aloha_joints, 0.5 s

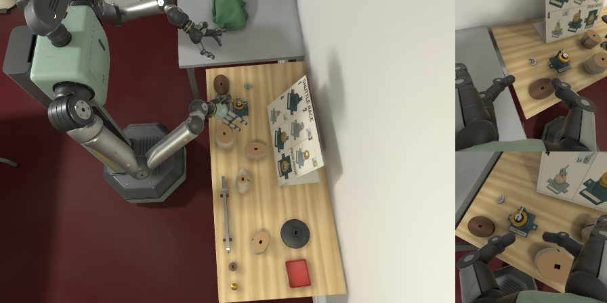R joints 23 20 -29 103 -54 -55 155, 607 -40 159, 57 36 -74, 48 -87 -6, 42, tips 0 -34 132, 23 103 129, 0 25 130, -23 103 129. L joints -7 34 11 121 -57 -31 146, 546 263 200, 72 -37 -59, -44 -90 3, 62, tips 0 44 145, 23 -101 131, 0 -36 147, -23 -101 131. Torso joints 797. Base. Camera 612 -772 1548, -2 35 -94, 100 -4 -4
[-0.128, 0.596, 0.191, 2.113, -0.996, -0.536, 2.543, 0.49, 0.000, 0.044, 0.145, 0.023, -0.101, 0.131, 0.000, -0.036, 0.147, -0.023, -0.101, 0.131, 0.405, 0.345, -0.498, 1.802, -0.939, -0.968, 2.710, 0.33, 0.000, -0.034, 0.132, 0.023, 0.103, 0.129, 0.000, 0.025, 0.130, -0.023, 0.103, 0.129, 0.797, 0.000, 0.000, 0.000]

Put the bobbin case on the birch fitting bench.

[0.092, 0.503, -0.055, 1.901, -0.936, -0.838, 2.533, 0.49, 0.000, 0.041, 0.145, 0.023, -0.103, 0.129, 0.000, -0.039, 0.147, -0.023, -0.103, 0.129, 0.536, 0.180, -0.705, 1.503, -0.653, -1.091, 2.564, 0.25, 0.000, -0.025, 0.129, 0.023, 0.102, 0.129, 0.000, 0.023, 0.130, -0.023, 0.102, 0.129, 0.798, 0.000, 0.000, 0.000]
